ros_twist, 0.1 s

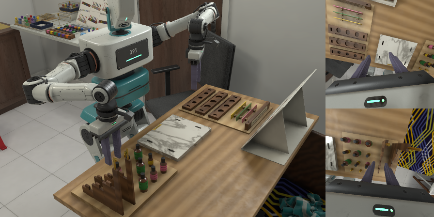R 478 -436 184, -1 0 -100, 8 -100 0, 35. L 420 117 241, 0 0 -100, 44 -90 0, 69. Base. Camera 1242 -1005 922, -58 64 -51, 75 66 -3

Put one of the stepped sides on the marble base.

right_twist: {linear: {x: 0.052, y: -0.012, z: -0.064}, angular: {x: 0.00, y: 0.00, z: 0.00}}
right_gripper: {position: 0.030}
left_twist: {linear: {x: -0.032, y: 0.128, z: -0.101}, angular: {x: 0.00, y: -0.02, z: 0.67}}
left_gripper: {position: 0.069}
cmd_vel: {linear: {x: 0.000, y: 0.000}, angular: {z: 0.00}}
